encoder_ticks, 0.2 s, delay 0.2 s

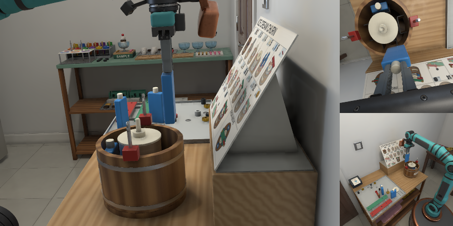R joints -14 -2 85 0 96 -3, 610 141 1119, 0 1 -100, -30 96 1, 19. Camera 930 -628 1284, -37 87 -32, 93 37 -7
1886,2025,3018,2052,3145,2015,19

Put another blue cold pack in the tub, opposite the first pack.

1917,2021,3044,2047,3123,1984,0
